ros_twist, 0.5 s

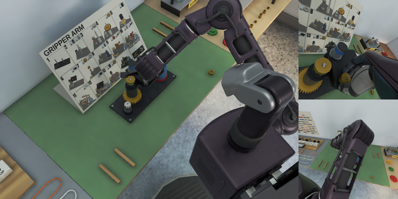R 475 18 176, 0 0 -100, 86 -51 0, 23, tips 13 21 105, 20 56 106, 5 57 106, -8 35 47, -18 35 43. Base. Camera -76 314 1022, 46 -26 -85, -49 -87 0

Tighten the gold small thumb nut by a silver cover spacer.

twist: {linear: {x: 0.000, y: -0.001, z: -0.001}, angular: {x: 0.01, y: 0.00, z: 1.83}}
gripper: {position: 0.027}
thumb: {thumb_x: 0.000, thumb_y: 0.000, thumb_z: 0.000}
index: {index_x: 0.000, index_y: 0.004, index_z: 0.000}
middle: {middle_x: 0.000, middle_y: 0.000, middle_z: 0.000}
ring: {ring_x: 0.000, ring_y: -0.002, ring_z: 0.009}
little: {little_x: -0.001, little_y: -0.005, little_z: 0.009}
cmd_vel: {linear: {x: 0.000, y: 0.000}, angular: {z: 0.000}}
